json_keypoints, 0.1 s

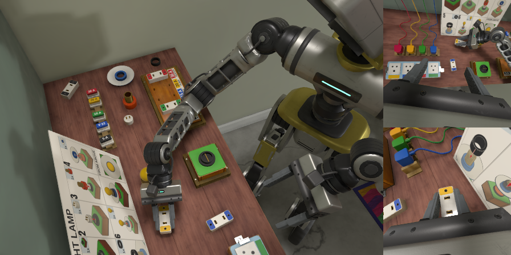R 564 -187 37, 51 52 -68, 71 -70 0, 31. L 431 34 294, 49 -44 -75, -67 -74 0, 83. Base. Camera 740 50 966, -43 -34 -83, -62 78 0
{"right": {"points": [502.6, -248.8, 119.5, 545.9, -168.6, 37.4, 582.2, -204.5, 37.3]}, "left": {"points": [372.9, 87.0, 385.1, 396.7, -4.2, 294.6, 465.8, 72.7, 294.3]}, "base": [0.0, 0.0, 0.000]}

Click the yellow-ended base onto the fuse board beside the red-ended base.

{"right": {"points": [501.2, -250.2, 158.5, 555.4, -180.7, 76.4, 569.7, -194.9, 76.3]}, "left": {"points": [372.7, 87.2, 385.0, 396.6, -4.1, 294.6, 465.6, 72.8, 294.3]}, "base": [0.1, -0.1, 0.000]}
